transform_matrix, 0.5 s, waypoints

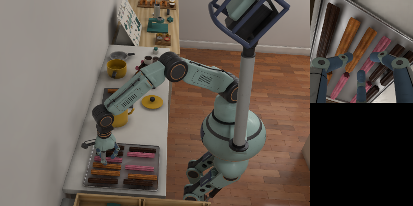R 486 381 911, -1 1 -100, 11 -99 -1, 38, tips 0 -27 147, 24 13 147, -24 14 147. Base. Camera 134 1317 2036, 12 -77 -63, -98 -19 5
matrix: 0.994 0.106 -0.011 0.486 0.106 -0.994 0.005 0.381 -0.010 -0.006 -1.000 0.911; gripper: 0.038; thumb: 0.000 -0.027 0.147; index: 0.024 0.013 0.147; middle: -0.024 0.014 0.147
base: 0.000 0.000 0.000

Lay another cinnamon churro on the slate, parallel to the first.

matrix: 0.994 0.106 -0.010 0.486 0.106 -0.994 0.006 0.379 -0.010 -0.007 -1.000 0.873; thumb: 0.000 -0.028 0.146; index: 0.024 0.014 0.147
